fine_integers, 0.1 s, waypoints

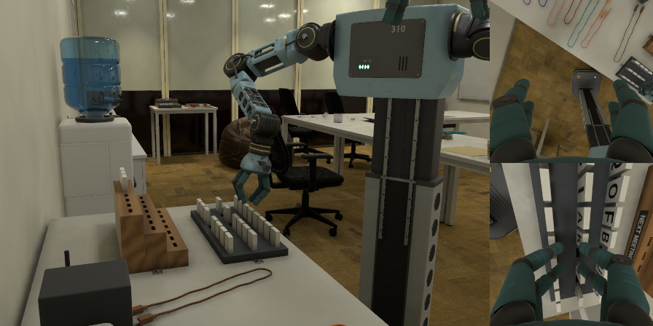R 298 -304 110, 19 -12 -97, 83 -50 22, 20, tips 19 -18 131, 19 18 131, -19 18 131, -19 -18 131. L 503 233 562, 0 0 -100, 0 -100 0, 112, tips 19 66 131, 19 -66 131, -19 -66 131, -19 66 131. Base. Camera 1240 457 468, -76 -62 -20, -64 77 1
29754,-30445,11049,25600,14439,1545,1988,1863,-1814,13051,1857,1794,13063,-1857,1784,13102,-1857,-1772,13106,50294,23270,56172,-31410,-4,41,11170,1857,6610,13104,1857,-6610,13103,-1857,-6609,13103,-1857,6613,13101,0,0,0

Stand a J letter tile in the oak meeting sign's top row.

27707,-28542,8676,25578,14415,1559,1973,1863,-1726,13045,1857,1802,13058,-1857,1737,13099,-1857,-1688,13093,50278,23224,56185,-31415,-3,19,11170,1857,6610,13104,1857,-6610,13103,-1857,-6609,13103,-1857,6613,13102,0,5,-1
